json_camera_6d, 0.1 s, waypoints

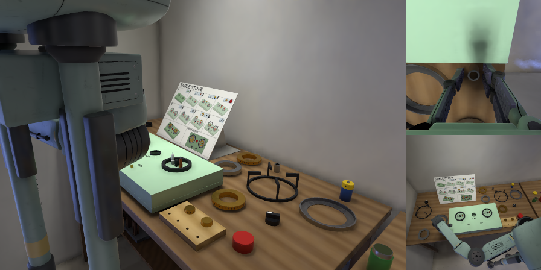R -447 49 1130, -3 95 32, -76 19 -62, 37. Base. Camera 445, 3 -95 -31
{"arm": {"position": [-0.447, 0.049, 1.130], "rotation": [0.651, 0.258, -0.714, -0.758, 0.186, -0.625], "gripper": 0.037}, "base": [0.000, 0.000, 0.000]}

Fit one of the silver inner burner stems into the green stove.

{"arm": {"position": [-0.447, 0.049, 1.130], "rotation": [0.645, 0.257, -0.720, -0.764, 0.178, -0.621], "gripper": 0.000}, "base": [0.000, 0.000, 0.000]}
